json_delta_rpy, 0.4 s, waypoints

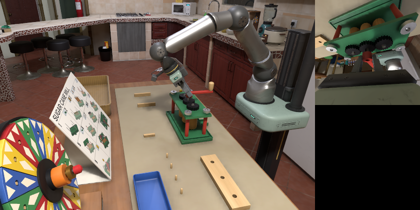R 507 137 189, -58 15 -80, -25 -97 0, 29. Base. Camera 852 1017 592, -20 -87 -45, -98 22 1

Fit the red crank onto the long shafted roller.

{"arm": {"position": {"x": 0.0, "y": 0.0, "z": -10.0}, "rotation": {"roll": -0.1, "pitch": 0.1, "yaw": 0.5}, "grip": 0.00}, "base": {"forward": 0.0, "left": -0.4, "turn_left": 0.0}}
